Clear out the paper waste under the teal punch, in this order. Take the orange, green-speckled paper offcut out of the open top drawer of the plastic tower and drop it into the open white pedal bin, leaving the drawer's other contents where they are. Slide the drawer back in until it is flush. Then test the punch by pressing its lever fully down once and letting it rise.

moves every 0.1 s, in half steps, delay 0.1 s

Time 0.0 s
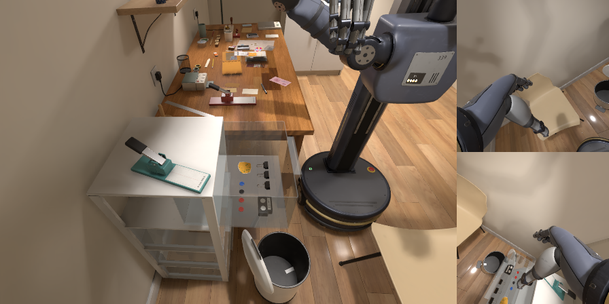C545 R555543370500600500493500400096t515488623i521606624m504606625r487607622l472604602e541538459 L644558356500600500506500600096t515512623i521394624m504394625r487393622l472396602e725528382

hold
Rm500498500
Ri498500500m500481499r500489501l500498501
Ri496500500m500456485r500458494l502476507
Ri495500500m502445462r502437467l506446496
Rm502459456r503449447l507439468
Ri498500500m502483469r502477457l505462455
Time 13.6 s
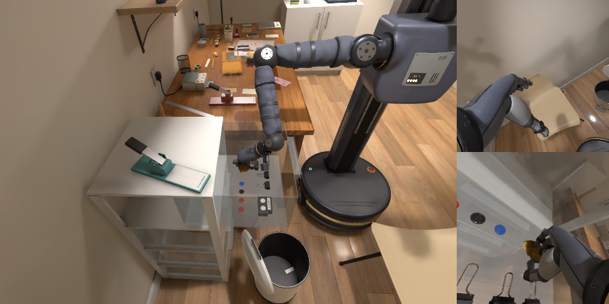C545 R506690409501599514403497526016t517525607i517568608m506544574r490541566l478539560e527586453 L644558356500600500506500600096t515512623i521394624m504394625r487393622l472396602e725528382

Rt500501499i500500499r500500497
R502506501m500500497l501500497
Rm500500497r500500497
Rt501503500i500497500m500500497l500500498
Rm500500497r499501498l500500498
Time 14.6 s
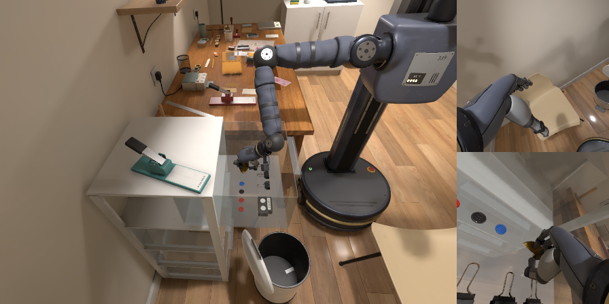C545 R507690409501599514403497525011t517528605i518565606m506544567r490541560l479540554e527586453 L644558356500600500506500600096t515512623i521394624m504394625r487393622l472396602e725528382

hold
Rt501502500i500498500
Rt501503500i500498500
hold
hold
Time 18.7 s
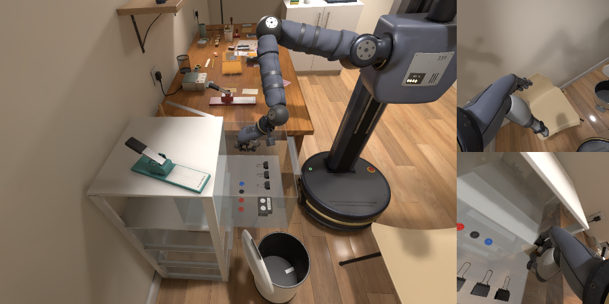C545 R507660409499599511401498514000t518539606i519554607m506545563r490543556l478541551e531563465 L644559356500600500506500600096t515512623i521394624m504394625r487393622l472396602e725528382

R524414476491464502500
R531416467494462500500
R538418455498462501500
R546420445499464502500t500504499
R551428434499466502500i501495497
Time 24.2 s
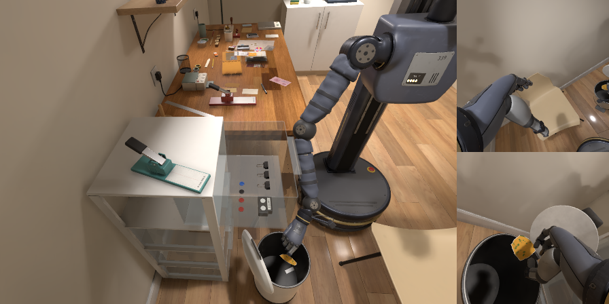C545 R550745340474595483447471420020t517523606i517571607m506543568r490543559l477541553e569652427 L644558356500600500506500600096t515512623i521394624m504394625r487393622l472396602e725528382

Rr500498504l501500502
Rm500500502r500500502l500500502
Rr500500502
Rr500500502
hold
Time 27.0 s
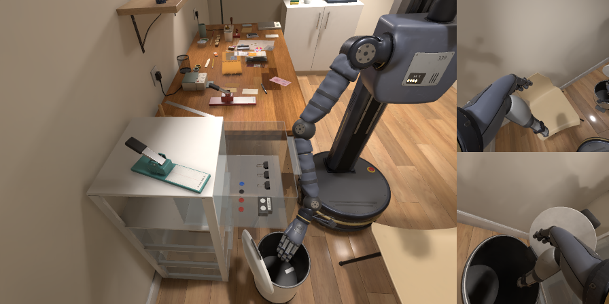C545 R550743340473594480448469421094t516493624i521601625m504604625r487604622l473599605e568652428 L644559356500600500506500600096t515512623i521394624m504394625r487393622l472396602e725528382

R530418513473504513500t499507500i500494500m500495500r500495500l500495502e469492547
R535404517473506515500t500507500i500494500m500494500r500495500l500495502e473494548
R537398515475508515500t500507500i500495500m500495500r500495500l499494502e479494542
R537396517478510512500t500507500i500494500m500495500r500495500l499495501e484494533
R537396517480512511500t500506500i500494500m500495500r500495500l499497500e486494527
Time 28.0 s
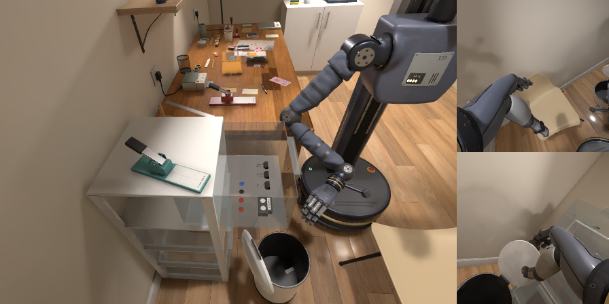C545 R567691349452577459444436447056t515513624i521582625m504587625r487588622l473582611e557648444 L644558356500600500506500600096t515512623i521394624m504394625r487393622l472396602e725528382

R517392528501514498500t500503500i500495500m500495500r500495500e487488496
R510392528502510494500t500503500i500495500m500495500r500495500e485486495
R502394528504508495500t500503500i500495500m500495500r500495500e480482496
R490404526504506495500t500503500i500495500m500495500r500495500e476476497
R480418525502504492500t500503500i500495500m500495500r500495500e470472502
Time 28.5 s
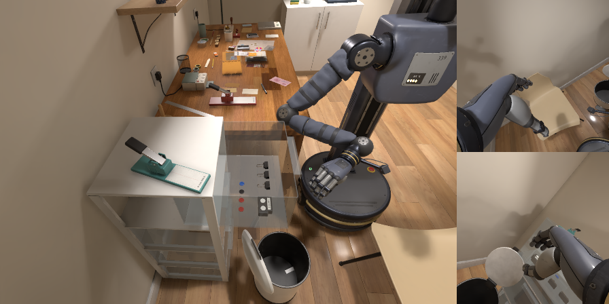C545 R569662356451580465437439451044t515518624i521574625m504580625r487581622l472590609e553644444 L644558356500600500507500600096t515512623i521394624m504394625r487393622l472396602e725528382

R468440522502502494500t500503500i500495500m500495500r500495500e466466509
R460460515503502497500t500503500i500495500m500495500r500495500e464460516
R456478508i500495500m500495500r500495500
R457492504t500503500i500495500m500495500r500495500
R455498503i500495500m500495500r500495500
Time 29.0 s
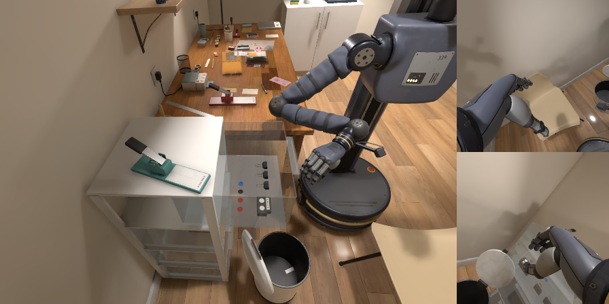C545 R560650361454582467434443451032t515522624i521567625m504572625r488573622l474588610e545635447 L644558356500600500506500600096t515512623i521394624m504394625r487393622l472396602e725528382

R453500503t500503500i500495500m500495500r500495500
R447500503t500503500i500495500m500495500r500495500
R438502505t500503500i500495500m500495500r500495500l499503499
R423502506t500503500i500495500m500495500r500495500e458418529
R410502507t500503500i500495500m500495500r500495500
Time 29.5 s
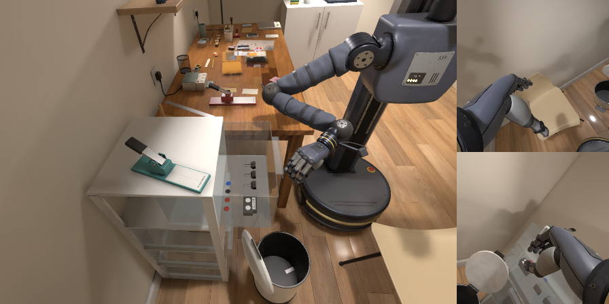C545 R546650362453582467434443451021t515526624i521559625m504564625r488565622l474588610e537624454 L644558356500600500507500600096t515512623i521394624m504394625r487393622l472396602e725528382

R414502508t500503500i500495500m500495500r500495500
R423502506t500504500i500495500m500495500r500495500
R430500504i500495500m500495500r500495500e484432512
R426500503t499504500m500495500r500495500e499480537
R419500505t499504500m500495500r500495500e510512551
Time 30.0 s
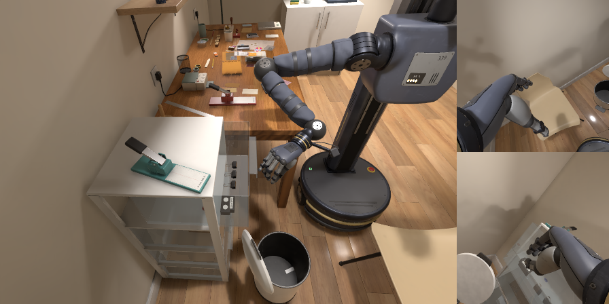C545 R525650363453582467434443451008t516531624i521552626m504556625r488558622l474587610e529600459 L644559356500600500506500600096t515512623i521394624m504394625r487393622l472396602e725528382

R407500510500500500500t500504500m500495500r499495500e516522553
R405500509t500504500r499495500e514520544
R421502508t500504500e510512530
R442500506t500504500
R467500505t500504500
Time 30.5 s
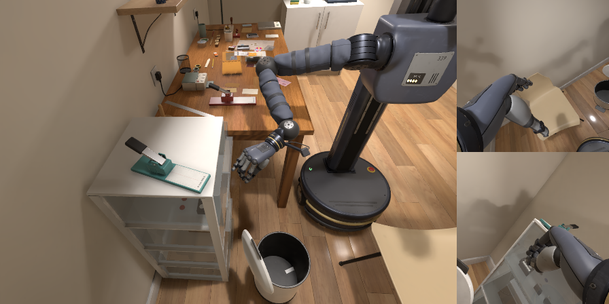C545 R503650364454582467434443451000t515537624i521550626m504551625r487551622l473588610e531603470 L644558356500600500506500600096t515512623i521394624m504394625r487393622l472396602e725528382

R489500501t500504500
Rt500504500
Rt500502499i500498499m500499500
R502500501t501512495i500492497m500497498
Rt502518493i499489496m500495498l500501500
R499496498498502501500t501509497i500495498m500498499
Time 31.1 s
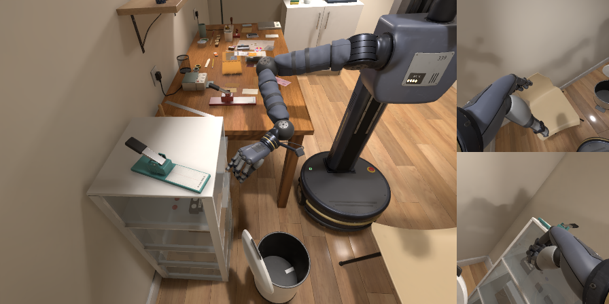C545 R500650365453582467434443451000t515541624i521550626m504550625r487551622l472589609e532604471 L644559356500600500507500600096t515512623i521394624m504394625r487393622l472396602e725528382

R497490495495504503500t501502500i500497499m499500500l500501500
R491476489488508507500t501501499i500498499m500501500l501501500
R482462482483516509500i500499500e490490470
R471446477480524513500
R460436472480528513500m500499500
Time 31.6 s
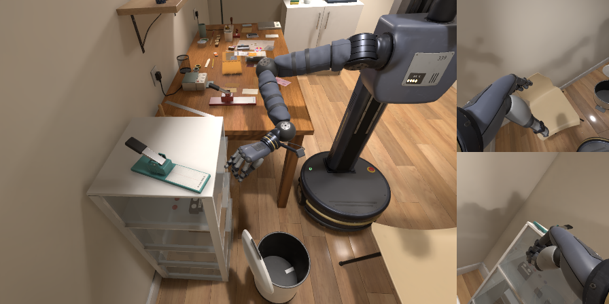C545 R498645362448577464433436461000t514540624i521549625m504550625r487550622l472589609e531603468 L644558356500600500506500600096t515512623i521394624m504394625r487393622l472396602e725528382

R447428474484528512500m500499500
R431422479491526508500e483422439
R420424487498524501500l500499500e488414448
R415426491503520497500
R411434498509514492500
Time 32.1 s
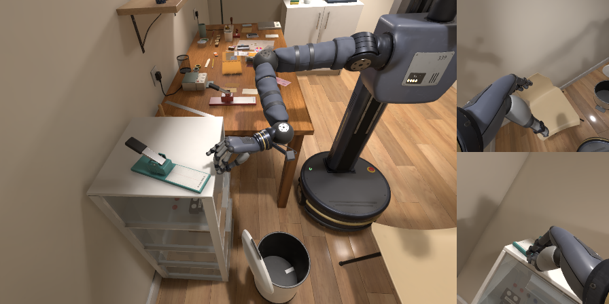C545 R482626356433568470433428485000t514540624i522550626m504549625r487551622l472590609e527588452 L644558356500600500506500600096t515512623i521394624m504394625r487393622l472396602e725528382

R405438503509510490500l500499500
R402446508510510488500
R400448512510508488500
R401450516510506488500l500499500
R399456522507506490500
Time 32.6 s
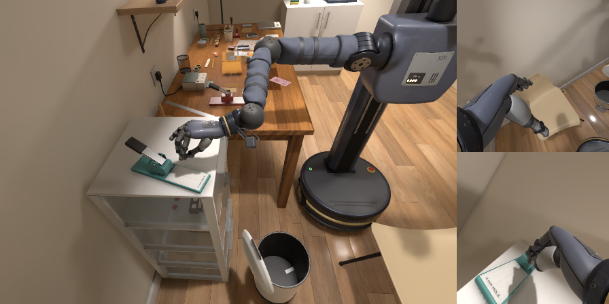C545 R456610358438576482425436488000t514540624i522550626m504549625r487551622l472588609e527575446 L644558356500600500506500600096t515512623i521394624m504394625r487393622l472396602e725528382

R402458527504506493500
R405464530502504494500l500499500
R419470528499504498500
R443480523
R469490514499502502500l500499500
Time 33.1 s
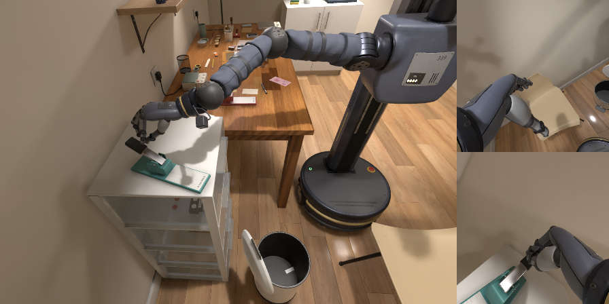C545 R431600365443581487420442490000t515540623i522550626m504549625r487551622l472586609e530566435 L644558356500600500506500600096t515512623i521394624m504394625r487393622l472396602e725528382

R486496506
hold
hold
Rl500499500
L502504501
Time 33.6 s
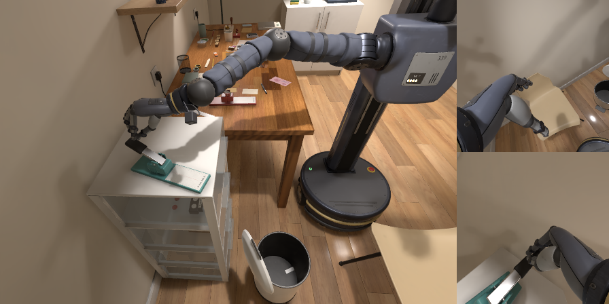C545 R426598366442581488420441491000t515540623i522550626m504549625r487551622l472585609e531566432 L644558356500600500506500600096t515512623i521394624m504394625r487393622l472396602e725528382

Re499508502 L500510500e500512500
Re501516502 L500518500e499522502
Rl500499500e502520501 L500526500e499528502
R500496500e502520501 L502532501e500532500
Rt501504500i499498499e502524499 L502536501e500536500
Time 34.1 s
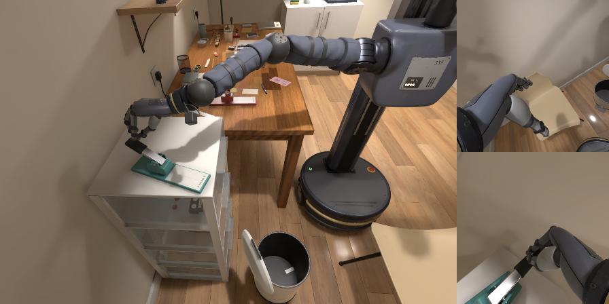C545 R426598366442581488420441491000t515540623i522550626m504549625r487551622l472584609e531569432 L644563356500600500507500600096t515512623i521394624m504394625r487393622l472396602e725532382

Re503526497 L502538501e500538500
Rt501504499e505526497 L500536500e499538502
Rt501504499i500500499e506526495 L500536500e499538502
R500500500t501503499e504524495 L500532500e500534500
Rt501504499e504518495 L500526500e500528500
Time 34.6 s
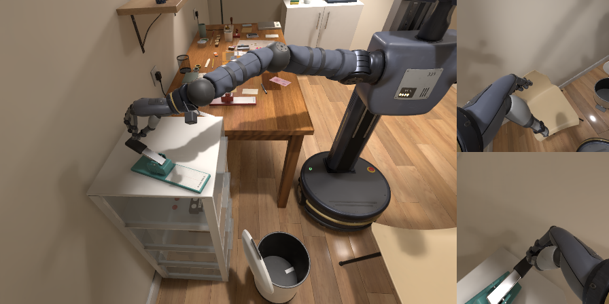C545 R426598366442581488420441491000t514540624i521549625m504549625r487551622l472583609e532576431 L644574356500600500506500600096t515512623i521394624m504394625r487393622l472396602e725542382

Re503512497 L500520500e500520500
R502500501i500501500 L502514501e500514500
Rt501503499
hold
hold
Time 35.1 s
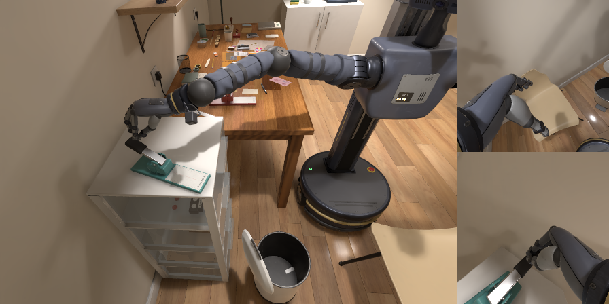C545 R426598366442581488420441491000t514539624i521549625m504549625r487551622l472583609e532579431 L644577356500600500506500600096t515512623i521394624m504394625r487393622l472396602e725547382

Ri501501500 L500500500
hold
R498504501
R493512504
R485522508
R480532511
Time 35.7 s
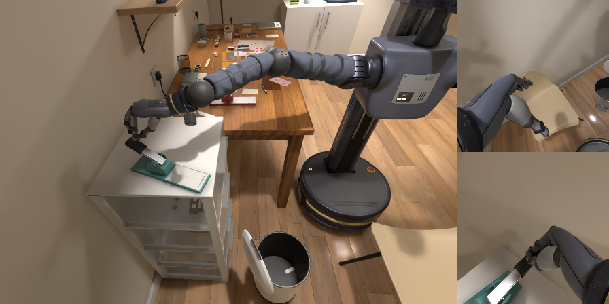C545 R425600367442580488420441491000t514539624i522548625m504549625r487551622l472583609e532580430 L644577356500600500506500600096t515512623i521394624m504394625r487393622l472396602e725547382

R478536510
R481532509
R483526507t501503498
R486526506t501511495i499497498m500498499l500499500
R485530508t503524489i499490495m500495497l500498500
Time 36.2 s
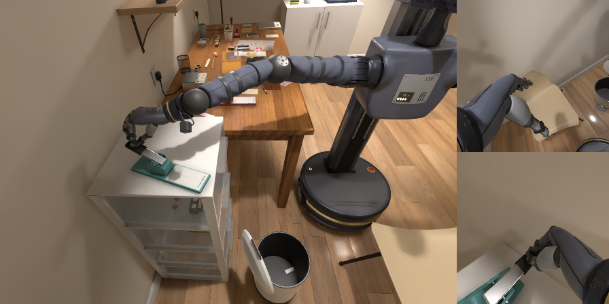C545 R421607369442580487420441491000t514539624i522548625m504549625r487551622l472583609e532585427 L645577356500600500506500600096t515512623i521394624m504394625r487393622l472396602e725547382

R484532506t505533483i498485491m501492495
R486534506l500498500
R489532507i497486492m501493497l500498500
R490534505t505527485i498483491l500498500
R488538505l500498500
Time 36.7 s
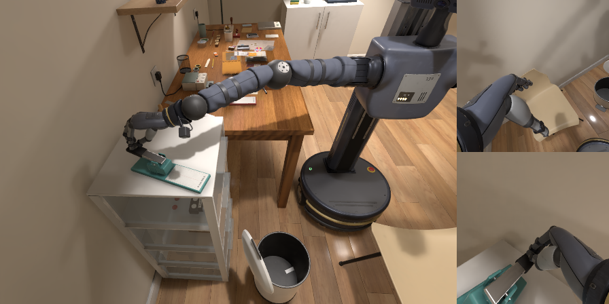C545 R419612370441580487420440491000t514546622i520551625m505549623r487551622l472580609e532588424 L645577356500600500507500600096t515512623i521394624m504394625r487393622l472396602e725547382

R488538505i499481491l500498500
R490538505t505522489i498481492m500493498r500496500
R490540505t504517493i498484494m499494499l500498500
R491542503t503512496i498487495m499495500
R491540503t502506498i497491496m500497500
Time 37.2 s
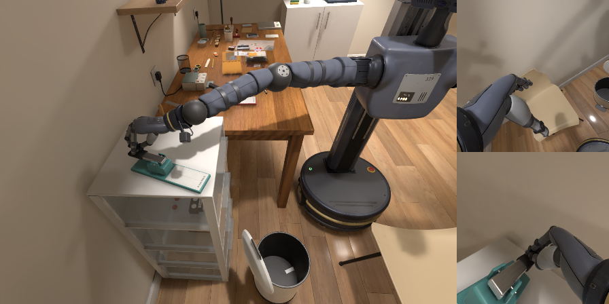C545 R418616370441580487421440491000t514548622i524547625m504549624r487547622l472577609e532590423 L645577356500600500506500600096t515512623i521394624m504394625r487393622l472396602e725547382

Rt502500500i497496498m501498500
Rt502499500l501499500
Rm500497500
Ri498495498
hold
R488538505
hold
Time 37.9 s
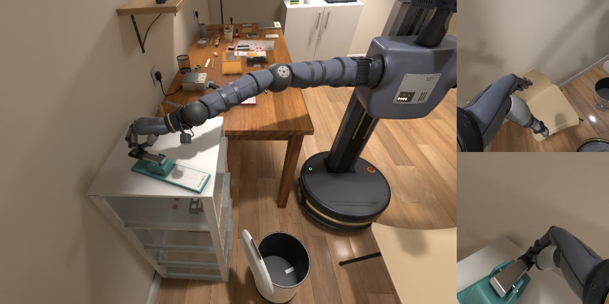C545 R419616370441579487421439491000t513547621i521549625m504550624r487547622l473576609e532591423 L646577356500600500506500600096t515512623i521394624m504394625r487393622l472396602e725547382

R490528505
R493516504
R495500503
R499488502
R502484501
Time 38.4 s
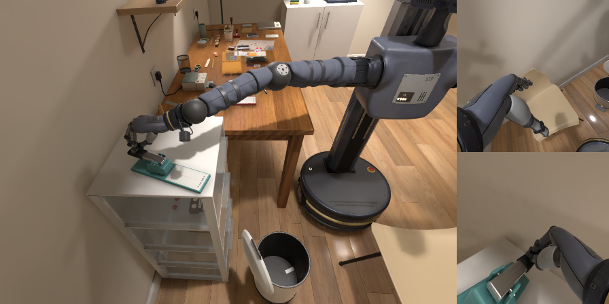C545 R419613370441580487421440491000t512546622i521548625m504550625r487547622l473576609e532589424 L645577356500600500507500600096t515512623i521394624m504394625r487393622l472396602e725547382

R504482499
R507480498t504504499i500499499m501498499r500504500
R511476497t504503500i500503501m500499500r500505500
R518470497t503491502i501511502m500508501r500510501l500504501
R527464500t502473503i501527503m499528503r499527502l500509501
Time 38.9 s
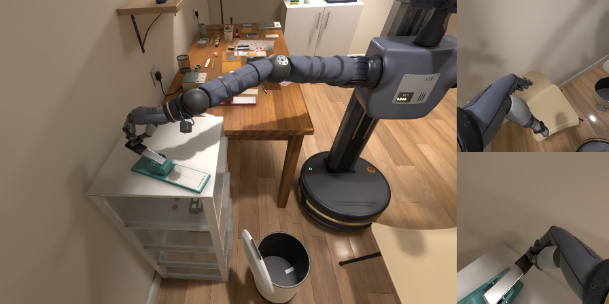C545 R422605369442580488420440491000t513545622i521549625m504550625r487551622l473576609e532584427 L644577356500600500507500600096t515512623i521394624m504394625r487393622l472396602e725547382

R541454508t502465502i500535500m499531502r500534501l499511500
R556446515t501472500i499527498m501520499r499522500l500507499
R565448521i499515497m501512497r501509498
R564458523r501505498
R551474519e488548548
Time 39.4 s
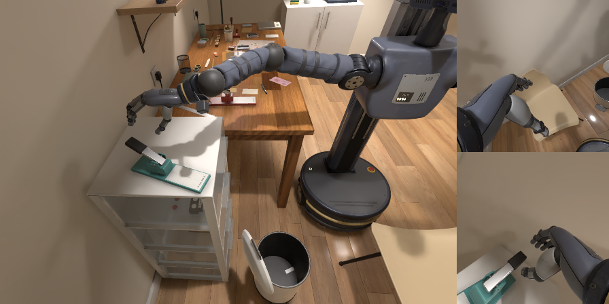C545 R435593372442580487420441491059t515509624i521584625m504583625r487582622l472588609e530581444 L644577356500600500507500600096t515512623i521394624m504394625r487393622l472396602e725547382

R533488514m500502500e491540524
R517496507r500501500e497522511
hold
hold
hold
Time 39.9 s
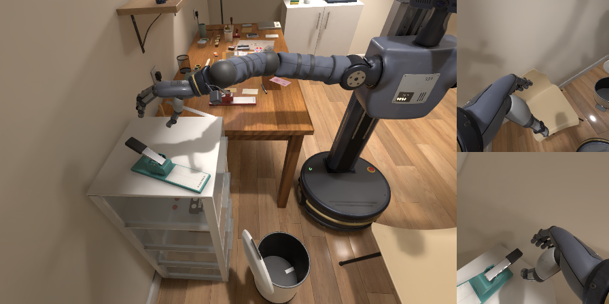C545 R441591374442580487420441491063t515508624i521586625m504586625r487586622l472588609e528589451 L644577356500600500506500600096t515512623i521394624m504394625r487393622l472396602e725547382

R500500500
hold
hold
hold
hold
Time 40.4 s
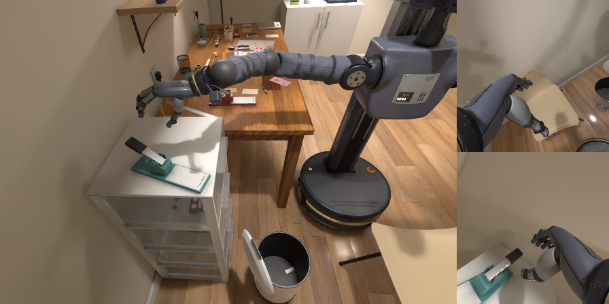C545 R441591374442581488420441491063t515508624i521586625m504586625r487586622l472588609e528589450 L644577356500600500506500600096t515512623i521394624m504394625r487393622l472396602e725547382

hold
hold
hold
hold
hold
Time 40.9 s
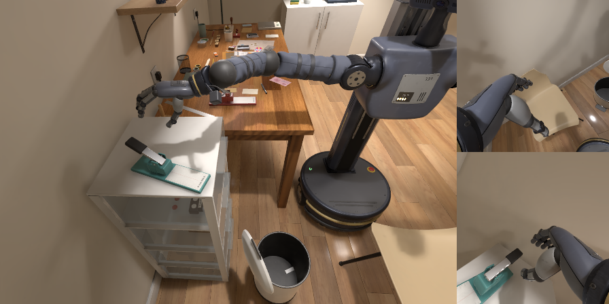C545 R441591374442581488420441491063t515508624i521586625m504586625r487586622l472588609e528589450 L644577356500600500506500600096t515512623i521394624m504394625r487393622l472396602e725547382

done
